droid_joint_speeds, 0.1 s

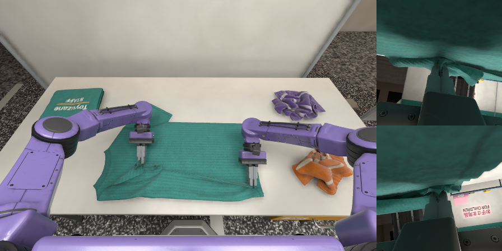R joints 82 43 57 87 -16 -119 76, 319 -254 812, -84 1 -54, -2 -100 1, 5. L joints 79 23 60 59 -1 -133 78, 408 199 816, -84 2 -54, -2 -100 0, 4. Torso joints 765. Base. Head 0 54. Camera 123 0 1471, 58 0 -81, 0 -100 0

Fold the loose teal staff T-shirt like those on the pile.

[0.00, 0.01, -0.01, -0.02, 0.01, -0.02, -0.01, 0.84, -0.01, -0.04, -0.01, -0.09, 0.06, -0.06, -0.01, 0.84, 0.000, 0.000, 0.000, 0.00, 0.00, 0.00]
